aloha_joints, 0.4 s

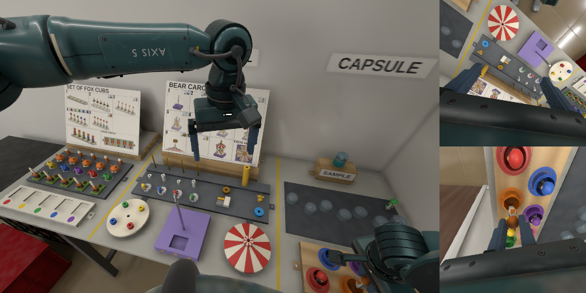R joints 41 96 -91 142 -138 72 -21, 178 -387 103, -3 -25 -97, 99 -12 0, 22. L joints 111 1 -96 83 -69 88 -100, 410 -77 361, 0 0 -100, 0 100 0, 110. Torso joints 494. Base. Head -10 40. Camera 113 -15 628, 75 -13 -64, -17 -98 0
[1.935, 0.023, -1.672, 1.452, -1.198, 1.528, -1.739, 1.00, 0.708, 1.668, -1.590, 2.486, -2.409, 1.253, -0.365, 0.20, 0.494, 0.000, 0.000, 0.000, -0.174, 0.698]

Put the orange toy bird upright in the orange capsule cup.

[1.935, 0.023, -1.672, 1.452, -1.198, 1.527, -1.739, 1.00, 0.695, 1.645, -1.601, 2.466, -2.430, 1.242, -0.352, 0.15, 0.494, 0.000, 0.000, 0.000, -0.176, 0.698]
